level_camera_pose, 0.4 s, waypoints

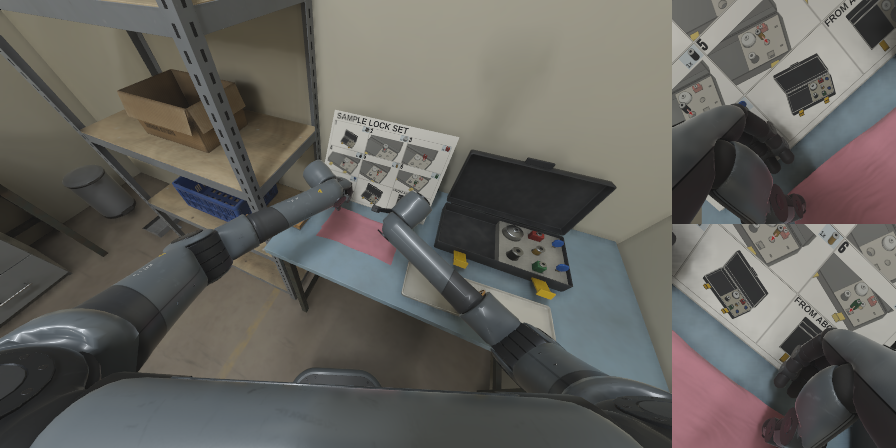R 212 605 472, 0 100 1, 37 -1 93, 33, tips 17 22 124, 26 71 124, 6 71 125, -13 40 67. L 22 605 567, 0 100 1, -53 1 -85, 33, tips 17 -22 123, 26 -72 125, 6 -72 125, -15 -72 121. Base. Camera 644, 0 79 61, 100 0 0
R553651368500600501537499593033t500500500i500500500m500500500r500500500 L506651392500600501447501415033t500500500i500500500m500500500r500500500 B500500500

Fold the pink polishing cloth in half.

R548646368500600501518499598034i500501500m500501500 L496641388503600504445505417034
